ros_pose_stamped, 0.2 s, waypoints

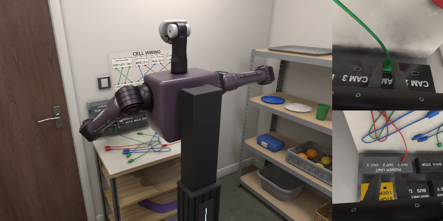R 487 -365 212, 75 15 -64, -19 98 0, 26. L 685 146 85, 63 -1 -78, 1 100 0, 17. Base. Camera -790 529 792, 82 -45 -36, -49 -87 -2
right_pose: {position: {x: 0.4870, y: -0.3655, z: 0.2119}, orientation: {x: -0.086, y: 0.903, z: 0.041, w: 0.420}}
right_gripper: {position: 0.0257}
left_pose: {position: {x: 0.6845, y: 0.1461, z: 0.0850}, orientation: {x: 0.006, y: 0.943, z: -0.003, w: 0.333}}
left_gripper: {position: 0.0167}
base: {forward: 0.0000, left: 0.0000, turn_left: 0.000}

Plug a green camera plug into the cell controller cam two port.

right_pose: {position: {x: 0.4866, y: -0.3654, z: 0.2122}, orientation: {x: -0.086, y: 0.903, z: 0.041, w: 0.420}}
left_pose: {position: {x: 0.6906, y: 0.1461, z: 0.0851}, orientation: {x: 0.006, y: 0.943, z: -0.003, w: 0.334}}
left_gripper: {position: 0.0000}
base: {forward: 0.0001, left: 0.0000, turn_left: 0.000}
